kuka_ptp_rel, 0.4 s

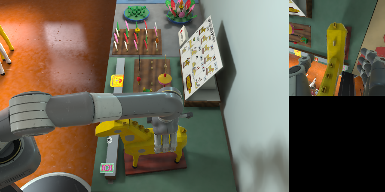R joints 58 42 46 87 -36 72 81, 628 -213 315, 10 23 -97, -39 -89 -25, 140, tips 0 -83 176, 30 81 178, 0 80 178, -30 80 178. Torso joints 791. Base. Camera 279 -698 1266, 31 55 -78, 87 -50 -1

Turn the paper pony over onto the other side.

PTP_REL {A1 11.00, A2 9.10, A3 4.62, A4 -2.69, A5 8.44, A6 1.94, A7 -14.34}
GRIP(139.7)
